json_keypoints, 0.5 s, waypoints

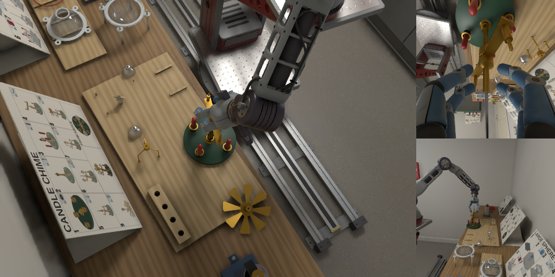R 510 -481 185, -51 -12 -85, 24 -97 0, 38, tips 18 -27 147, 18 27 147, -18 27 147, -18 -26 147. Base. Camera 928 -747 1143, -34 22 -92, 39 92 7
{"arm": {"points": [571.4, -466.4, 287.0, 503.2, -453.2, 184.9, 517.2, -509.5, 184.8], "thumb": [18.5, -27.0, 146.7], "index": [18.4, 27.1, 146.9], "middle": [-18.4, 26.8, 146.9], "ring": [-18.4, -26.5, 146.9]}, "base": [0.0, 0.0, 0.000]}

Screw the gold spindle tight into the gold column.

{"arm": {"points": [569.7, -468.6, 269.6, 502.0, -454.2, 167.4, 514.4, -511.0, 167.7], "thumb": [18.5, -27.1, 146.7], "index": [18.4, 27.2, 146.9], "middle": [-18.4, 26.6, 147.0], "ring": [-18.4, -26.7, 146.9]}, "base": [-0.1, 0.0, 0.000]}
